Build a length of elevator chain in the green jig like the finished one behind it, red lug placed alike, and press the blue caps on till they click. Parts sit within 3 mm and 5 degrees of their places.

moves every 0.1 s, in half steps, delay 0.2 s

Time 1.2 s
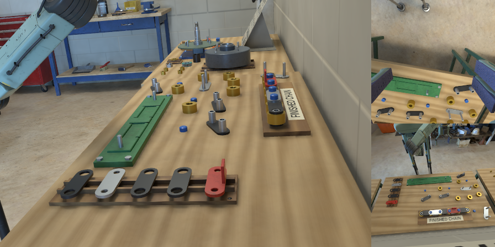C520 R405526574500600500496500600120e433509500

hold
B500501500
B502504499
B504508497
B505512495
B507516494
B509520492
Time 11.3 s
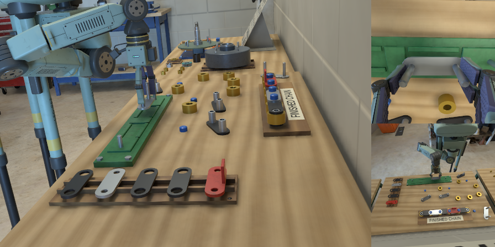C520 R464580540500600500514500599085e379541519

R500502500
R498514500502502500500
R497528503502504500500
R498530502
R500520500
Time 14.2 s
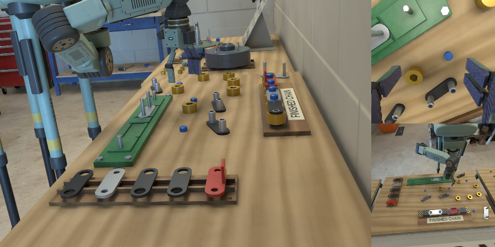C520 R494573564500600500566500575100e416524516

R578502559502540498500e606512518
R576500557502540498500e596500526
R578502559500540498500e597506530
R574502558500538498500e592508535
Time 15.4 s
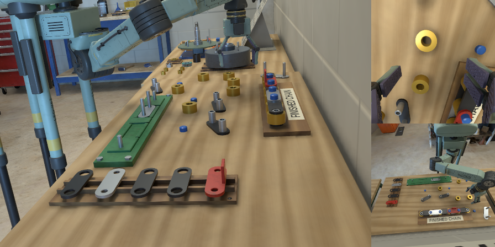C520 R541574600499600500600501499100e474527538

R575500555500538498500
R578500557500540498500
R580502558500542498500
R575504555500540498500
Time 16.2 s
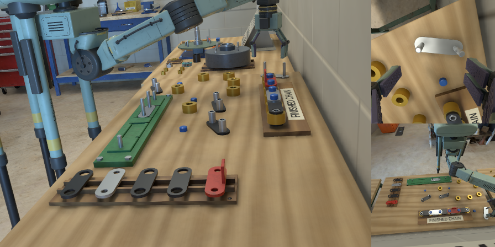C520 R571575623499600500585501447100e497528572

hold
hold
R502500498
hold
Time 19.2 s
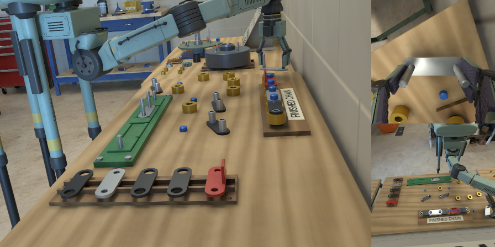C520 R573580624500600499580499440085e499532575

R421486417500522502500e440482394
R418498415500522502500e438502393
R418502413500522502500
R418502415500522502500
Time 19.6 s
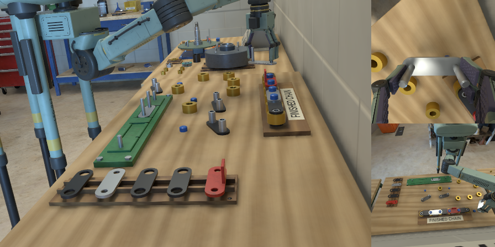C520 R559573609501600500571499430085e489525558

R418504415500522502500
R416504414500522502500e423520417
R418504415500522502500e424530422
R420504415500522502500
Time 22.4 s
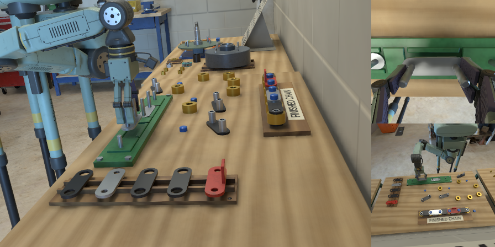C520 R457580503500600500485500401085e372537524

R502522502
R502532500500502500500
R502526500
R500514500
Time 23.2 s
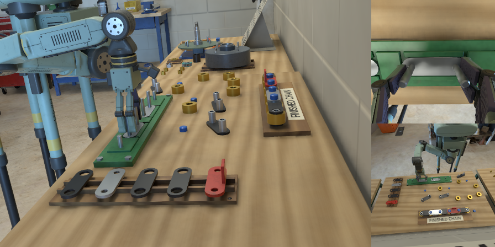C520 R458586503500600500484500401085e371540524

hold
hold
hold
hold
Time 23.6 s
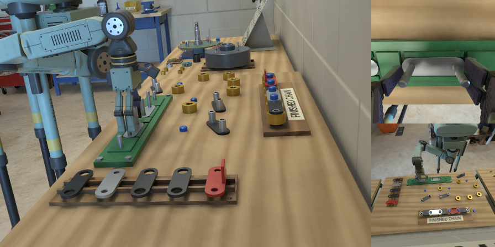C520 R458586503500600500484500401104e371540524

R500496500
R500476500
R504452501
R525442501500494500500
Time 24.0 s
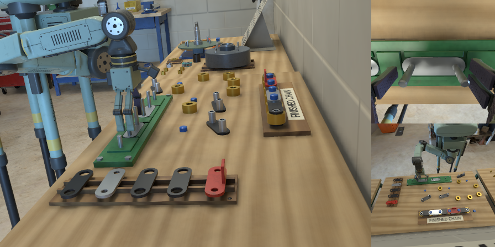C520 R458585503500600500484500401109e371539524

R549448502500488500500
R578474501500482500500
R595496502500478500500
R605510502500476500500
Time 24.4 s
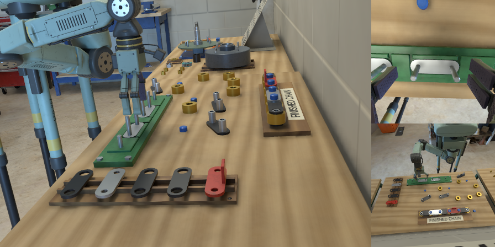C520 R464575503500600500489500401109e377534522

R603516502500476498500
R603516502498476498500
R603518502498476498500
R603516502500476498500
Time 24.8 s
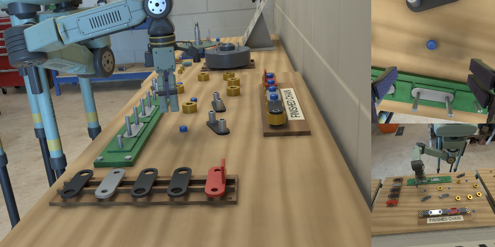C520 R485577504500600501506501400109e395534515

R601516503500476498500
R584514502500480498500
R568512502500484498500
R536508498
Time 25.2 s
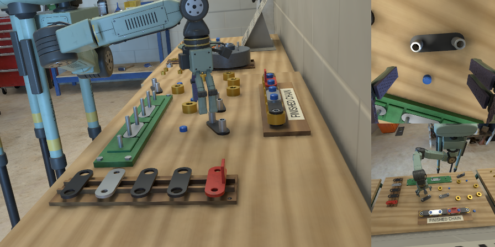C520 R508580504500600501524501403109e419535512

hold
hold
hold
hold
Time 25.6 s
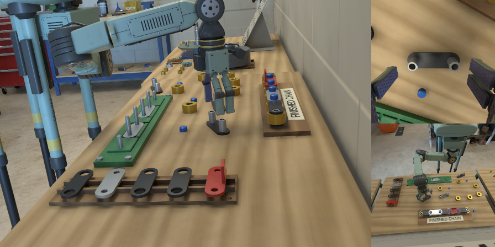C520 R513581504500600500527500404109e424536512

hold
R500524500
R500548500
R500556500
R500544500
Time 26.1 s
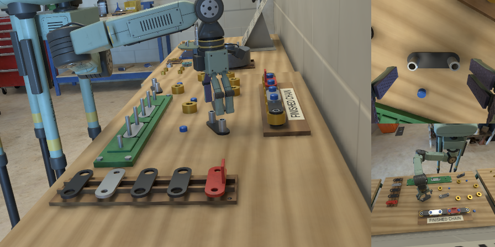C520 R512584504500600500527500404109e423538511

R500522500
R500510500
hold
hold
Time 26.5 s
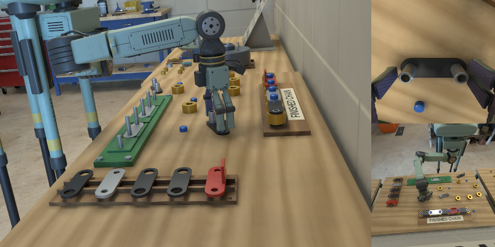C520 R512591504500600500527500404109e423541510

R500498500500500500474
hold
hold
hold
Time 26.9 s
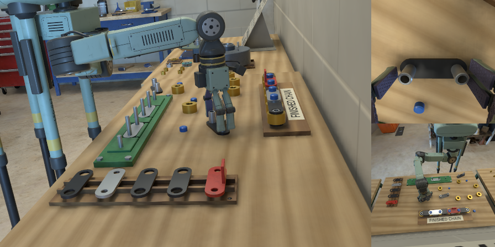C520 R512592504500600500527500404108e423541510

hold
hold
hold
hold
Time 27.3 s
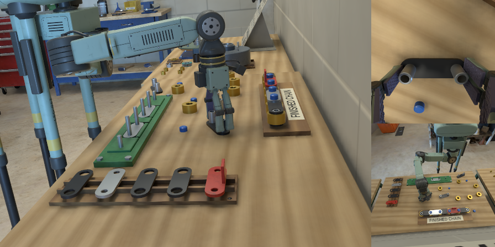C520 R512591504500600500527500404094e423541510

R498498500
R487482497500502500500
R471462490500506500500
R445450481500512500500
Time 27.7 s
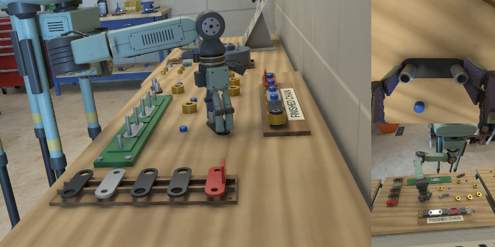C520 R512591504500600500527500404094e422541510

R422452472500516500500
R407458467500520500500
R403462466500522502500
R403466468500522502500
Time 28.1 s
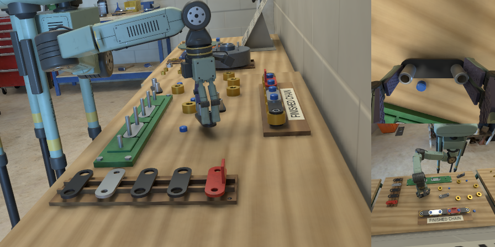C520 R502583501501600500520500402094e413537511

R405466467500520502500
R405466465500520500500
R405466465500520500500
R403470466500522502500
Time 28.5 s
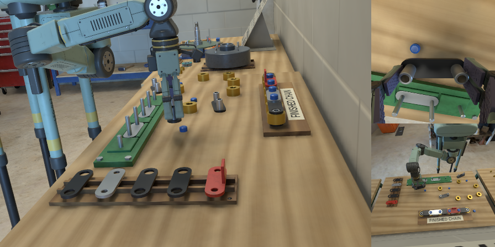C520 R480575493501600500504500400094e392534516

R405472467500520502500
R420482472500518502500
R442494480500512500500
R467500489
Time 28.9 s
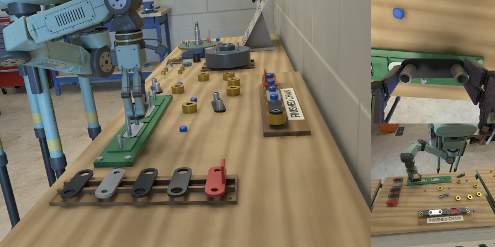C520 R463570487500600500491500400094e382532520

R489500496500502500500
hold
hold
R500514500
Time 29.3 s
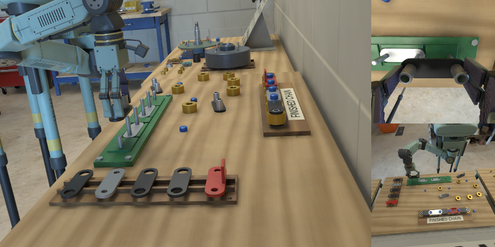C520 R455569484501600500485500401094e376533523

R500530500
R500534500
R500528500
R500540500
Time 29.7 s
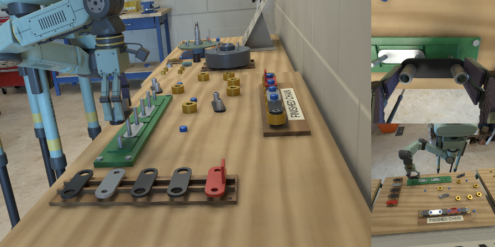C520 R455572484500600500485500401094e376534523

R500552500
R500552500
R500542500
R500522500
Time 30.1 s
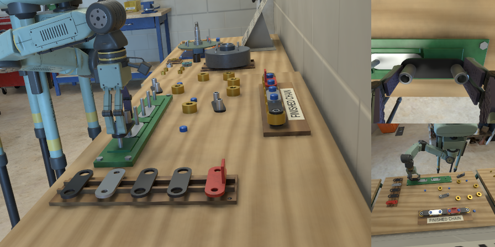C520 R455581484500600500485500401094e375538522

hold
hold
R500500500498500502514
hold
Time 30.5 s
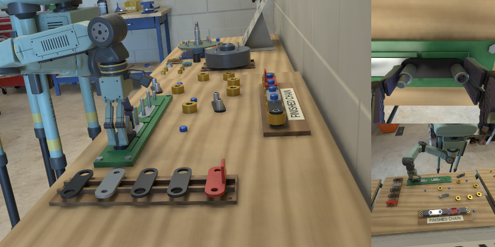C520 R455587484501600500485500401094e374541522

hold
hold
hold
hold
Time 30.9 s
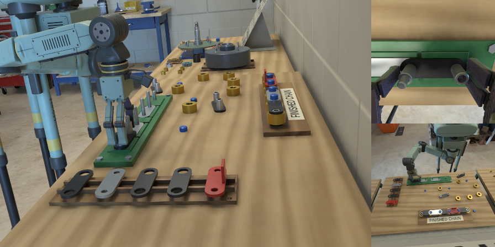C520 R455587484500600500485499401106e374541522

R500496500
R500470500
R505440505
R524428525500498500500
R547438549500496500500
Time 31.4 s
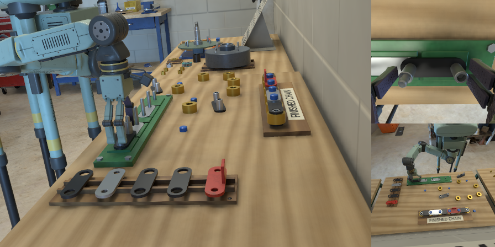C520 R455585484500600500485500401108e374540522

R566468570500494500500
R579492583502492500500
R583510588502492500500
R582512587502492500500
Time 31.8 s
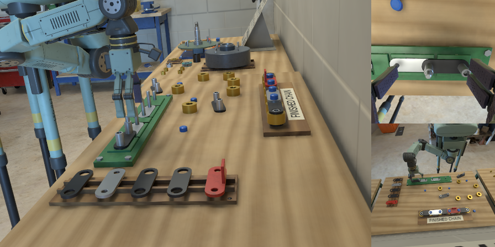C520 R463573493500600499487499401108e380533521

R583514588500492500500
R582514587500492500500
R583514588500492498500
R582514587502492498500
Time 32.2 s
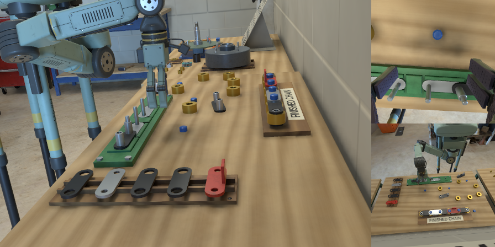C520 R480575510499600500493500400108e392530518

R585514588502492500500
R584514586502494500500
R585514588500494498500
R580512585500492498500e601522494
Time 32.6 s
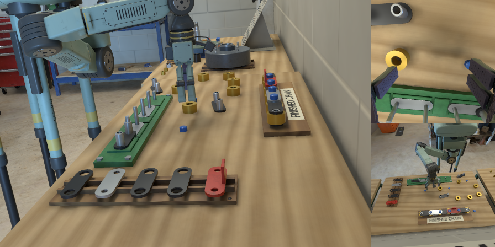C520 R497578528499600500498500400108e408527515

R569510573e593530496
R555510558502496500500
R532506532
R511502512
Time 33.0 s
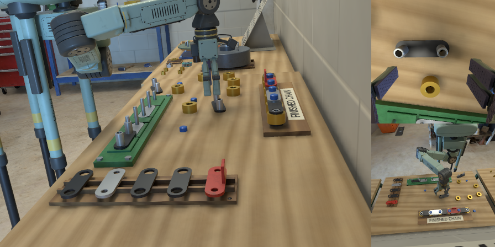C520 R514581547499600499503499400108e432530515

R500500500
R498500498500498498500
hold
R500500500
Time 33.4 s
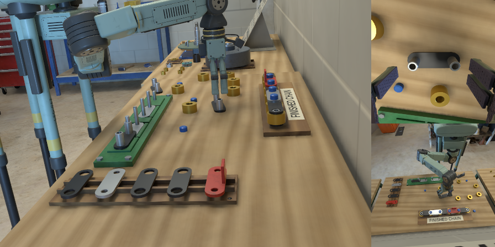C520 R517581550499600500504500400108e434530515

R502504500
R500524500
R500548500
R498552500
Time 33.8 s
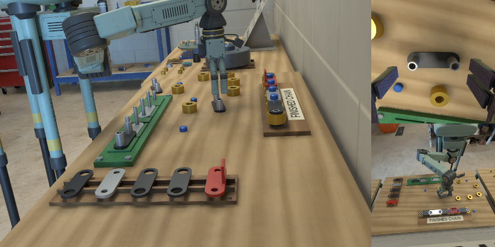C520 R517582550500600499505499400108e434531515

R500542500
R500522500
hold
hold
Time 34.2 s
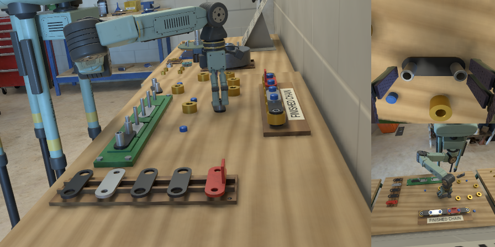C520 R517590550500600500505500400108e434534514

hold
R500500500500500500475
hold
hold
hold
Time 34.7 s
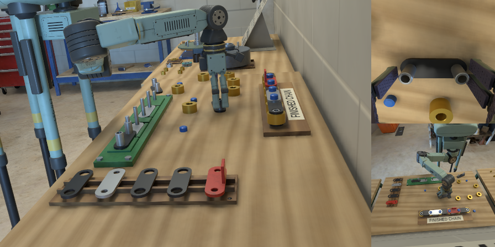C520 R517591550500600500505500400108e434534514

hold
hold
hold
hold
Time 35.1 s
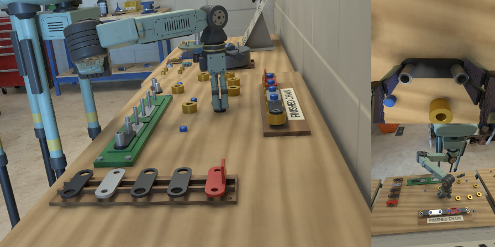C520 R517591550500600499505499400094e434534514

R495488497
R486464493
R466446483500504500500
R436442471500508500500
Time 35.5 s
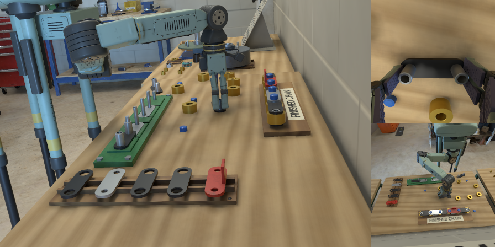C520 R516590549500600500505500400094e432533514

R415452459500508500500
R406462453500508502500
R406468453502510502500
R406470453500510502500
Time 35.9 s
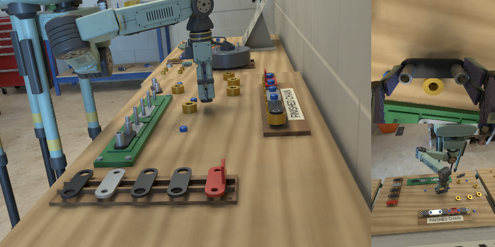C520 R505581544501600499501499400094e420530514

R406472453500510502500
R403472451500510502500
R403472451500510502500
R402472452500510502500
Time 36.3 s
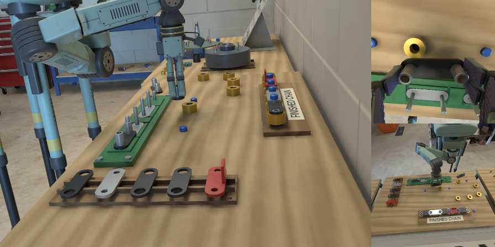C520 R486574534501600500494500400094e399530515

R411480456500508502500e410494540
R427492465500506500500e423486543
R454500477500504500500
R477500489
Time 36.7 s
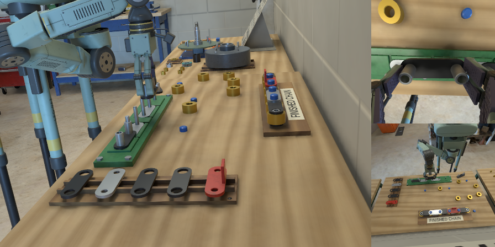C520 R467569525500600500487500401094e379532522

hold
hold
hold
R502516498
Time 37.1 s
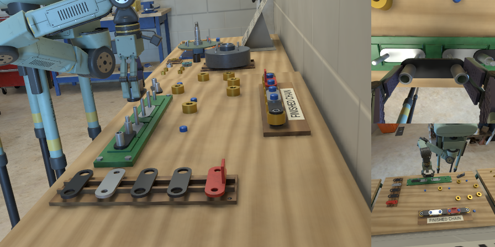C520 R461569522501600500485500401094e373531525

R502532498
R500534500
R500528500
R500538500
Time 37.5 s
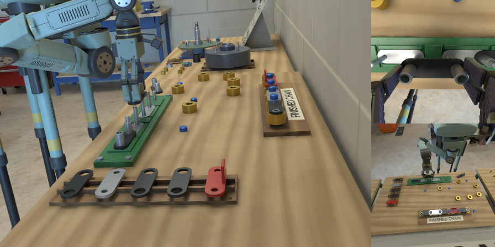C520 R461573522500600500485500401094e373533525

R500554500
R500554500
R500542500
R500520502
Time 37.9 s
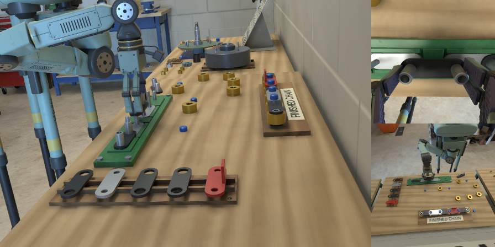C520 R461581522500600500485500401094e372537524

R500506500
hold
hold
R500502500500500500514
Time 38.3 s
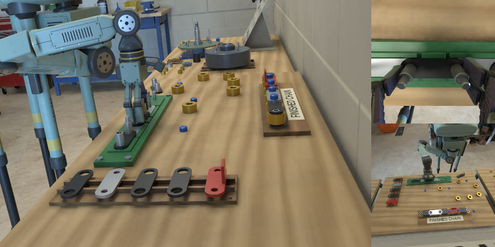C520 R461587522500600500485500401094e371539524

hold
hold
hold
hold
hold
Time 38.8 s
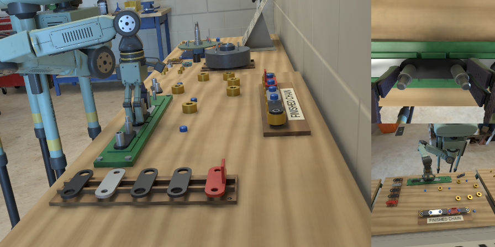C520 R461587522500600500485500401108e371539524

R500488500
R500466500
R500440500
R500420500
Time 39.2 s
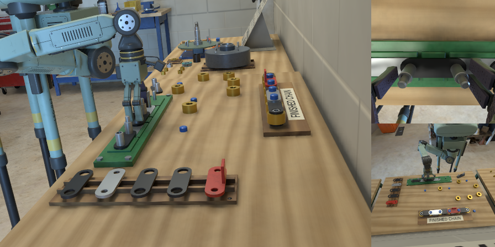C520 R461585522500600500485500401108e371539524

R500418500
R500432500
R500456500
R500480500
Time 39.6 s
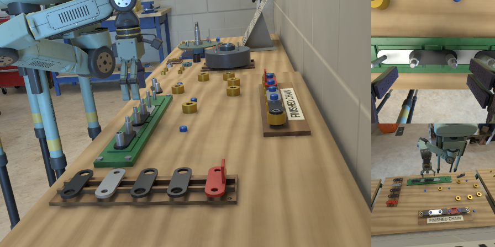C520 R461569522501600500485500401108e373531525

hold
hold
hold
hold
B500498500
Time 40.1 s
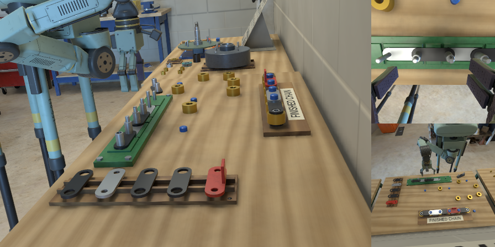C520 R461566522500600500485500401108e374530526

B499494500
B498488500
B497481500
B496474499
B495469499
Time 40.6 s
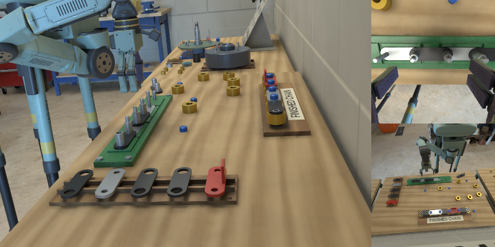C520 R460566519500600500485500401108e372530522

B494464499
B493461500
B493458500
B493457499
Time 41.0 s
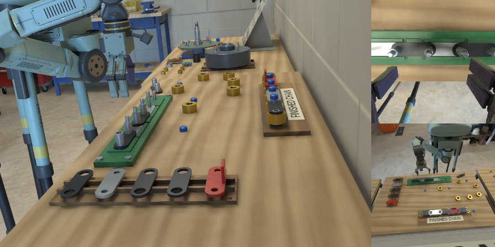C520 R455566508500600500485500401108e368530513

B493457499
B492457499
B493458500
B493460500
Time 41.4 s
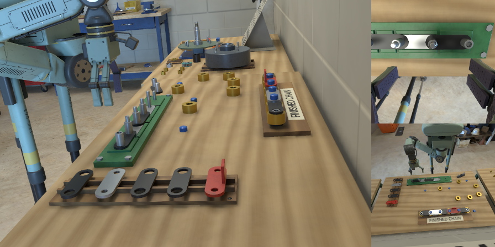C520 R447566490500600500485500401108e359530492

B494464500
B495470499
B496475499
B497480499
